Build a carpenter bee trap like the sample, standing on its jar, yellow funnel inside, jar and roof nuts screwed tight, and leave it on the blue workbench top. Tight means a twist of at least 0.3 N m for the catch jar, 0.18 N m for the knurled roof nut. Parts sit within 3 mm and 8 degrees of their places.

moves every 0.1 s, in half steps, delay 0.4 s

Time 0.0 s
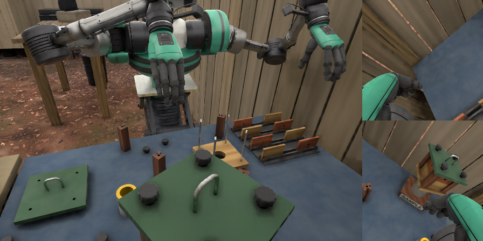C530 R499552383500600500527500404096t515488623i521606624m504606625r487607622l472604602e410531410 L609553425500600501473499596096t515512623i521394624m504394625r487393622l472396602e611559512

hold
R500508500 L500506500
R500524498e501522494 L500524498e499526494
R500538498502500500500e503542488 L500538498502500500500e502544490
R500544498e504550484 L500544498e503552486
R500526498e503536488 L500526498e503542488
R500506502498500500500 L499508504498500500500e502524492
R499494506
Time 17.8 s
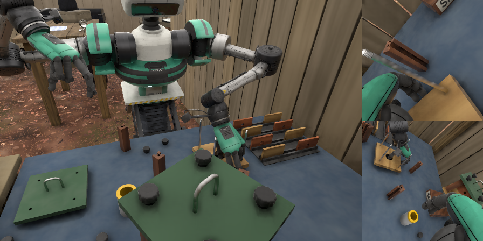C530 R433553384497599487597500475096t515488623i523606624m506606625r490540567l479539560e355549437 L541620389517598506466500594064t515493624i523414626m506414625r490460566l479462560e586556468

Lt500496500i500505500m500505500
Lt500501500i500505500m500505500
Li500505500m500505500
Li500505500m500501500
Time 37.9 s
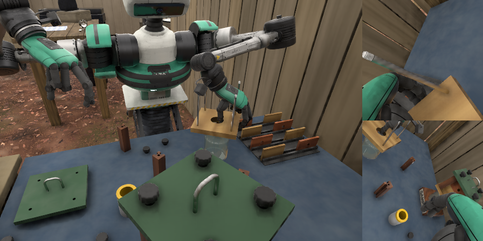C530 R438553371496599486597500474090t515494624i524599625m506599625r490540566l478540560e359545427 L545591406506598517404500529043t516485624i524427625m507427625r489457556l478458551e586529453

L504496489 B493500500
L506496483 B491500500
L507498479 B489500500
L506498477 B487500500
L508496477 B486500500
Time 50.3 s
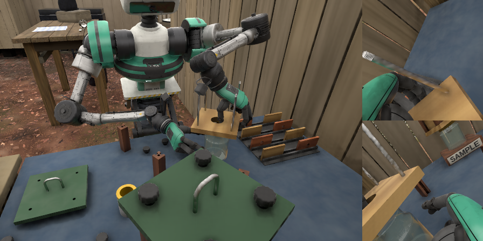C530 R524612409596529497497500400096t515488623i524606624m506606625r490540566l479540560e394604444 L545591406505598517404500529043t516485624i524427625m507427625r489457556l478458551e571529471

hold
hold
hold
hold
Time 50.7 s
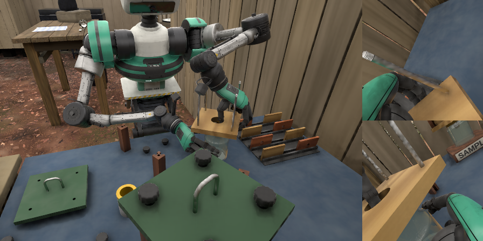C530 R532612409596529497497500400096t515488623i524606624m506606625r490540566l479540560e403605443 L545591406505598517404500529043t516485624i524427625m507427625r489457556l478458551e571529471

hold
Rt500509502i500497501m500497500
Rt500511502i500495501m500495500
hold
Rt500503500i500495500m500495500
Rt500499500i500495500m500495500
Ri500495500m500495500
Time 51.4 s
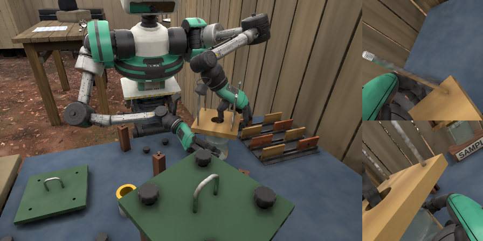C530 R532612408595530497497500400096t515492624i524604625m506604625r490540566l479540560e403606443 L545591406505598517404500529043t516485624i524427625m507427625r489457556l478458551e571529471

Ri500495500m500495500
Ri500496500m500495500
R499498502i500501500m500495500
Ri500501500m500495500
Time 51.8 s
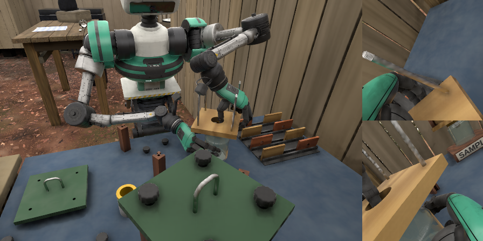C530 R532612408595530497497500400086t515496624i524596625m506598625r490540566l479540560e403606443 L545591406505598517404500529043t516485624i524427625m507427625r489457556l478458551e571529471

Rt500508501i500496500m500497500
Rt500522502i499488501m500491500r500500498l500500498
Rt501536500i499482500m500484498r500500497
Rt501537499i499482500m500482498l501500497
Rt502536498r500500497
Rr500500497l501501498
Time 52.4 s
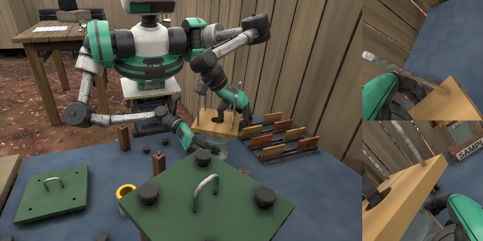C530 R532612408595530497497500400082t515496624i524593625m506593625r490540566l479540560e403606443 L545591406505598517404500529043t516485624i524427625m507427625r489457556l478458551e571529471

Rm500482497l500500498
Ri499481499r500500497l500500498
hold
Ri499482500r500501497l500501498 L500498500
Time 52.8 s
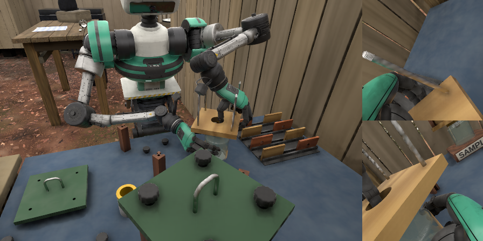C530 R532612409595530497497500400078t515499625i524592626m506592625r491540562l479540556e403606443 L545591406505598517404500529043t516485624i524427625m507427625r489457556l478458551e571529471

L504504501499500502500
L507508504
Rr499501499l500501498 L505506504
L501500503501500503500
hold
Rm500482498r500501499
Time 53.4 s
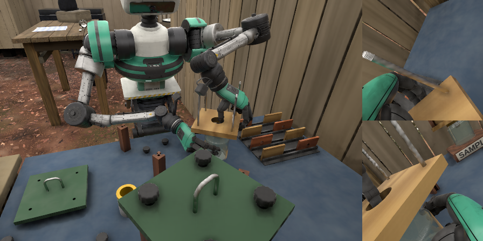C530 R532612409595530497497500400078t515498625i524592625m506592625r491541558l479541553e403606443 L545591406505598517404500529043t516485624i524427625m507427625r489457556l478458551e571529471

hold
hold
hold
L500498500
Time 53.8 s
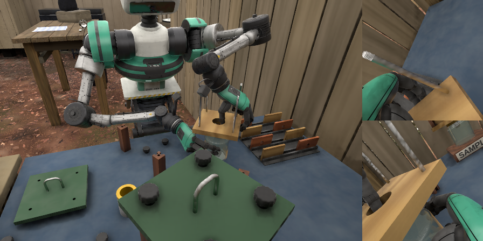C530 R532612409595530497497500400078t515499625i524592625m506592625r490542556l478542551e403606443 L546592406504598517404499529043t516485624i524427625m507427625r489457556l478458551e572530472

L500500500
L498504499
L498508499
L499510502
L499510502
L500508500
L500508500
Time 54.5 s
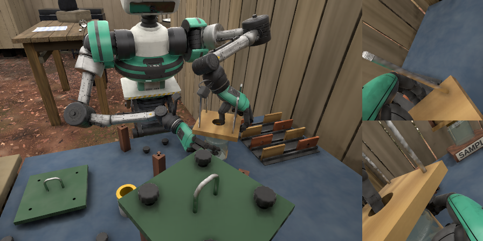C530 R532612409595530497497500400078t515499625i524592625m506592625r490542556l478542551e403606443 L546593406504598517404499529043t516485624i524427625m507427625r489457556l478458551e572530472

hold
L499496502
hold
hold
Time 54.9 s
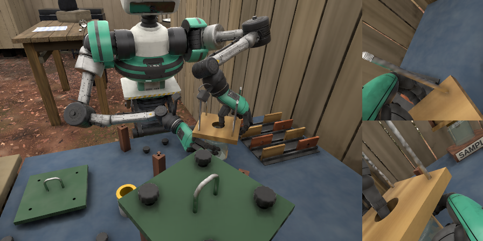C530 R532612409595530497497500400078t515499625i524592625m506592625r490542556l478542551e403606443 L546596406504598517404499529043t516485624i524427625m507427625r489457556l478458551e572531471

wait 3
L496498492500520500500
L492498485500540500500
L486498480499562502500
L480498477497576501500e522494529
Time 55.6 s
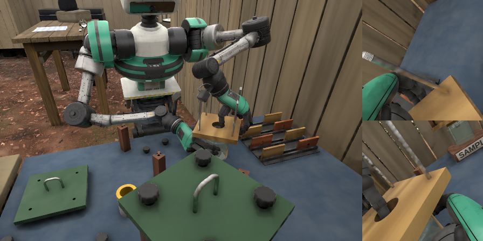C530 R532612409595530497497500400078t515499625i524592625m506592625r490542556l478542551e403606443 L546596406504598517404499529043t516485624i524427626m507427625r489457556l478458551e572531471

L473498478497584501500e525494534
L470498482500586500500e526502534
L467498487500586500500e530510537
L465498490499586502500e529510539
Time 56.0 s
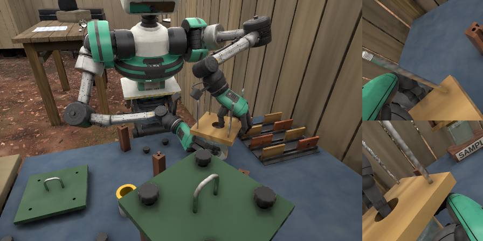C530 R532612409595530497497500400078t515499625i524592625m506592625r490542556l478542551e403606443 L545596403508598516416499553043t516485624i524427626m507427625r489457556l478458551e574531473

L465498497499586502500e528510541
L465498503499586502500e522510535
Rt504536499r500501500 L463498509499586502500e522512535
L466500512499584502500e516512527
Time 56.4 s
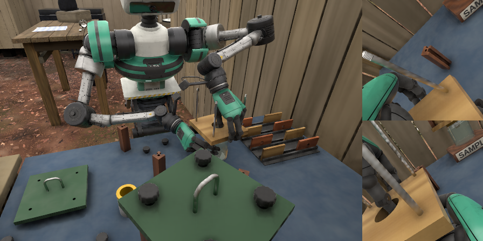C530 R532612409596529497497500400078t515498625i524591625m506592625r490542556l478542551e403606443 L539596398516598508462499593043t516485625i524427626m507427625r489457556l478458551e579531480

L469500517499584502500
L471498522501584503500
L477498526502584501500
L480498529500586500500
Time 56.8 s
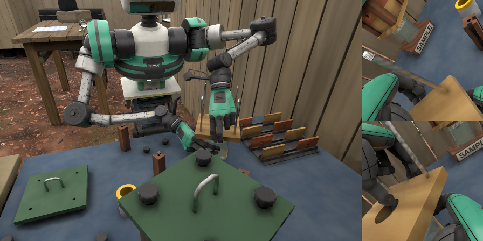C530 R532612409596529497497500400078t514498625i524591626m507592625r490542556l478542551e403606443 L532596398517598496525499597043t516485625i524427626m507427625r489457556l478458551e584533487

L485500533500586500500
L490500535502586501500e496524486
L494500536502586501500e491518478
L500500538503586499500e487518470
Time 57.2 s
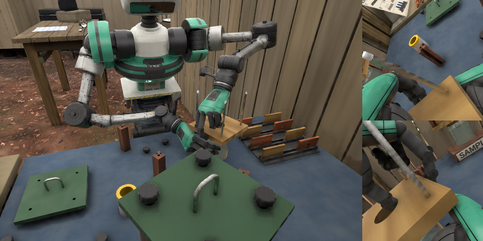C530 R532612409595530497497500400078t515498625i524591626m507591625r490543556l478542551e403606443 L526596401512598487576499564043t516485625i524427626m507427626r489457556l478458551e587538490

L507500536503584499500e484512467
L510500533503582499500e480508464
L512498527501570498500e481504468
L512500521501552498500e485502476
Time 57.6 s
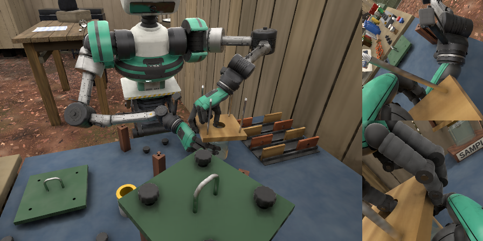C530 R533612409595530497497500400078t516498625i524591626m507591625r490543556l478542551e404606443 L523596408501598482600500506043t516485625i524427626m507427626r489457556l478458551e586543488

L508498513501528498500
L503498505501510498500
hold
L500498500501500498500
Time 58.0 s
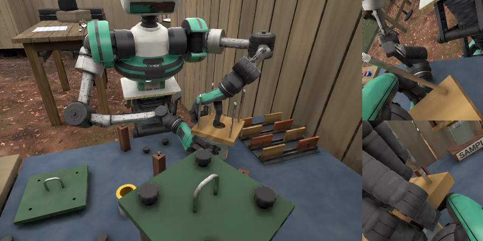C530 R533612409595530497497500400078t516498625i524591626m506591625r490543556l478542551e404606443 L524596415491598484587500451043t516485624i524427626m507427626r489457556l478458551e583546482

hold
Rt502527500i499487500m499487499 L501498503
Rt500509501i500496500m500496500
Rt500499500i500501500m500501500
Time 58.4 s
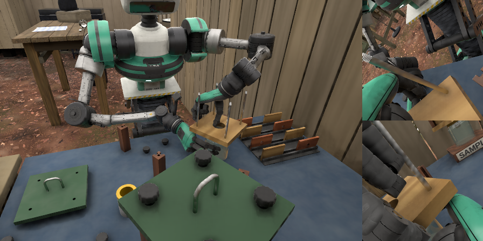C530 R532612409595530497497500400078t516498625i524591626m506591625r490543556l478542551e404606443 L525596416489598486580500440043t515485624i524427626m507427626r489457556l478458551e582546480

Rt500499500i500501500m500501500
Rt500499500i500502500m500502500
Rt500499500i500502500m500502500 L500494500
Rt500496500i500507500m500507500r500499501l500499501 L500488500500496500500
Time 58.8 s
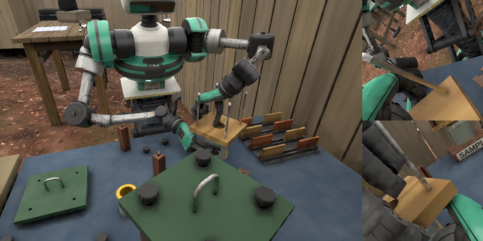C530 R532612409595530497497500400080t516497625i524592625m506592626r490543556l478542551e404606443 L525596416489598486580500440043t515485624i524427626m507427626r489457556l478458551e582546480

Rt500493499i499509500m500512500r500500503 L494486492500476500500
Rr500499504l501498505 L489486484499452497500
Rt499497499i500505499r500497504l500499504 L488488473499426497500e519488532
Ri500503499r500498505 L489490465500406500500e521482539
Rr500499505l500500502 L496492461500398500500e519480538
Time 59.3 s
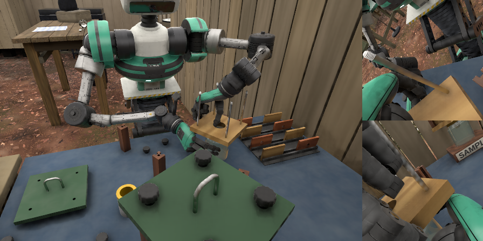C530 R532612408595530497497500400088t516493624i524596626m506596626r490543556l478541551e403606443 L525596416489598486580501440043t516485625i524427626m507427625r489457556l478458551e582546480

Rm500501500 L503490461498396499500e514472534
Rl501500502 L508494465498400499500e508466526
Rr500500501 L513492467498404499500e501460515
Rl500500502 L518494470498406499500e496462505
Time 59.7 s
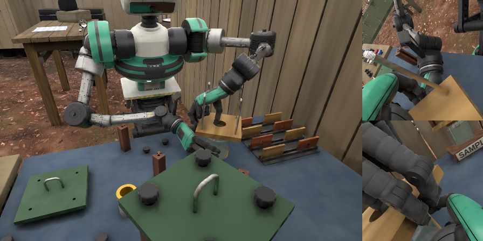C530 R532612409595530497497500400096t515487623i524605625m506606626r490540562l478540556e403606443 L523595410498599484599500487043t517485625i524427626m507427625r489457556l478458551e585544485

L523494474498406499500e489462494
L530494479500402500500
L535492482500398500500
Rl501499501 L539494492501396498500
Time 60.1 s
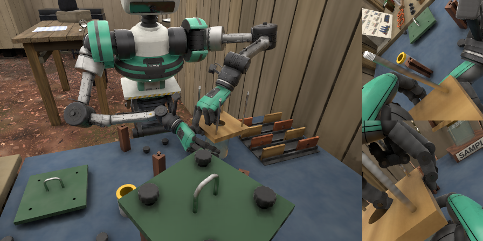C530 R532612409595530497497500400096t515487623i524606624m506606626r490540565l479540558e403606443 L525595402510599488582499557043t517485625i524427626m507427625r489457556l478458551e587538491

L541494497501396498500e468474458
L540494505501396498500
L538494513503394499500t501464489
L535496522503394499500e462490451
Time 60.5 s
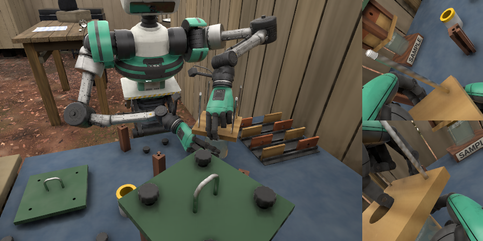C530 R532612409595530497497500400096t515487623i524606624m506606626r490540566l478540559e403606443 L532594398515599497525499597043t517485625i524427626m507427625r489457556l478458551e584532488

L531496527504396499500e461492453
L524496529504408499500e467498461
L514500526503426499500e475506468
L509504518503452499500e486508480
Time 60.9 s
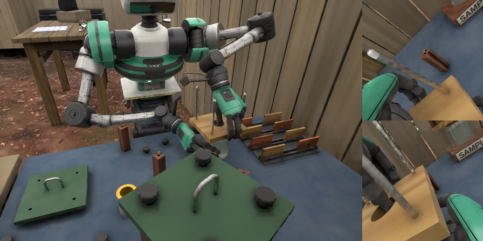C530 R532612409595530497497500400096t515487623i524606624m506606626r490540566l479539560e403606442 L541594399513599508450499587043t517485625i524427626m507427625r489457556l478458551e579529480

L503508509e491504489
L499504502502494501500
hold
hold
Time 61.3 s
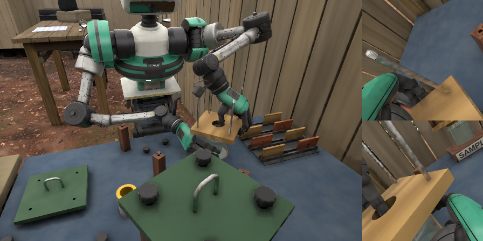C530 R532612408595530497497500400096t515487623i524606624m507606626r490540566l479539560e403606443 L546595405505599515407499538043t516485624i524427626m507427625r489457556l478458551e572528473

hold
Rt500501500i500499500m500499499
Rt500505501i500495501m500495499
Rt500506502i500494501m500495500 L499496502
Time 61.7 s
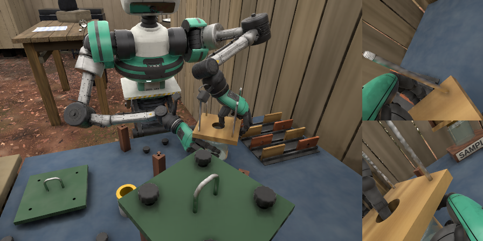C530 R532612409595530497497500400096t515487623i524606624m506606626r490540566l479539560e403606442 L546596406504599516404499529043t516485624i524427626m507427625r489457556l478458551e571529471

Rt500508501i500493500m500494500
Rt500502500i500495500m500494500
Rt500499500i500495500m500495500
Ri500494500m500494500
